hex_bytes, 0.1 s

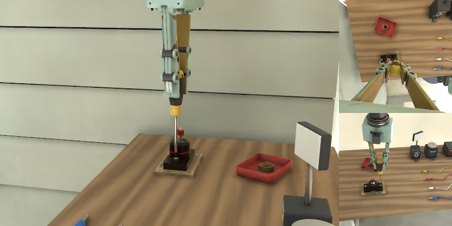R 15 180 946, 0 100 0, -43 0 -90, 30. Camera 1234, 0 25 97, 100 0 0

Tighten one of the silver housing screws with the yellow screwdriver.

8008008008048029C7E14
